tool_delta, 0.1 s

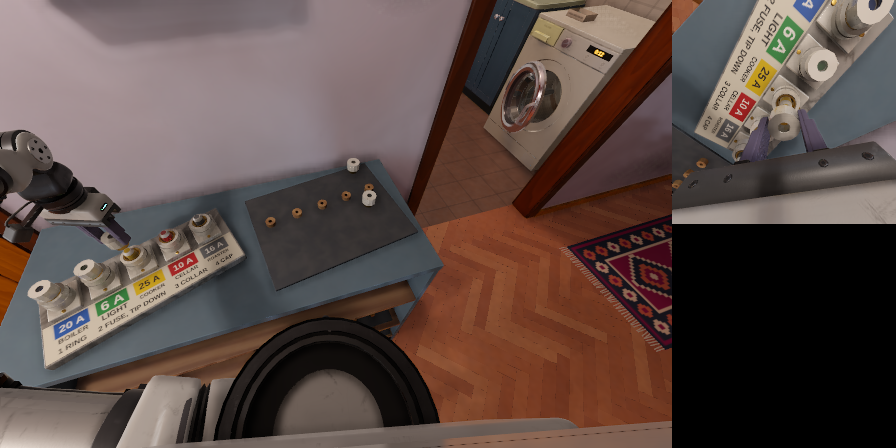R -484 486 324, 1 100 -1, -100 1 6, 39. Base. Camera 1423, 0 80 60, 100 0 0

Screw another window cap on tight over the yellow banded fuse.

R501503501499500499491
